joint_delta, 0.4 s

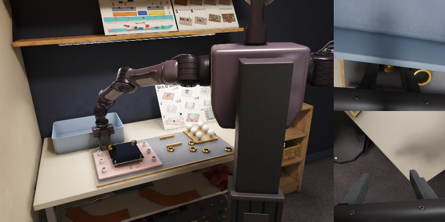R joints 96 38 -110 110 -73 -1 79, 427 -139 921, 0 0 -100, 99 -14 0, 69. L joints 67 68 -112 35 -55 28 -81, 353 711 804, 0 0 -100, 52 -85 0, 36. Torso joints 772. Base. Camera -868 169 1459, 93 14 -34, 14 -99 -4

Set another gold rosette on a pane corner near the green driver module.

R500500500499500500500500 L498505504508504497502464 B500500500
